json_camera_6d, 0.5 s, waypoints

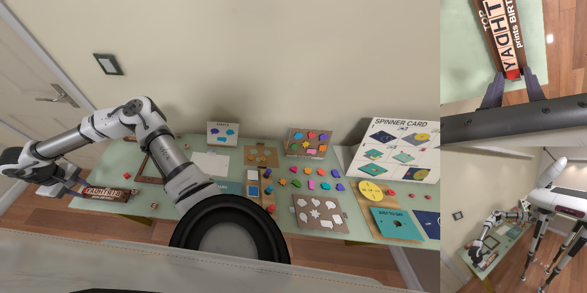R -543 171 580, 0 58 81, -11 81 -58, 33. Base. Head 7 54. Camera 608, 0 -58 -81
{"arm": {"position": [-0.543, 0.171, 0.580], "rotation": [0.994, 0.086, -0.067, -0.109, 0.809, -0.577], "gripper": 0.033}, "base": [0.000, 0.000, 0.000], "head": [0.120, 0.948]}

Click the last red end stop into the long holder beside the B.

{"arm": {"position": [-0.522, 0.143, 0.559], "rotation": [0.981, 0.157, -0.117, -0.196, 0.798, -0.569], "gripper": 0.033}, "base": [0.000, 0.000, 0.000], "head": [0.120, 0.948]}
